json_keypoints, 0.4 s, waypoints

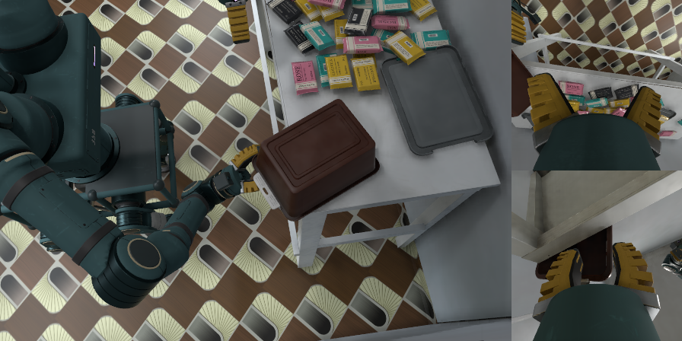R 539 -218 -24, 86 11 50, -24 95 21, 45. L 533 39 156, 0 0 -100, 0 100 0, 87. Camera 542 -572 831, -3 37 -93, 99 -13 -8
{"right": {"points": [435.7, -230.9, -83.7, 546.6, -248.6, -30.3, 531.1, -187.2, -17.0]}, "left": {"points": [532.6, 39.2, 275.6, 532.6, 92.6, 155.6, 532.7, -14.3, 155.6]}}

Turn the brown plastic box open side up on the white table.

{"right": {"points": [472.1, -209.6, -52.4, 573.9, -232.0, 14.9, 558.2, -172.5, 28.9]}, "left": {"points": [532.3, 39.0, 275.9, 532.3, 92.5, 155.9, 532.3, -14.5, 155.9]}}
